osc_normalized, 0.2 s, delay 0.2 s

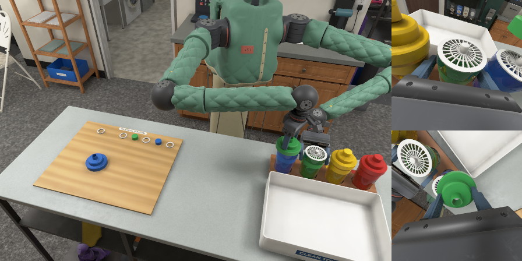R 748 -48 229, -1 0 -100, 59 -80 -1, 65. L 766 80 116, 85 -39 -34, -42 -91 0, 92. Base. Camera 1441 -554 987, -73 14 -67, 18 98 1

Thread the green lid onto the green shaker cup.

[0.050, 0.266, 0.001, 0.002, 0.008, 0.108, -0.01, 0.000, 0.003, 0.000, 0.000, 0.000, 0.000, -0.67, 0.000, 0.000, 0.000]
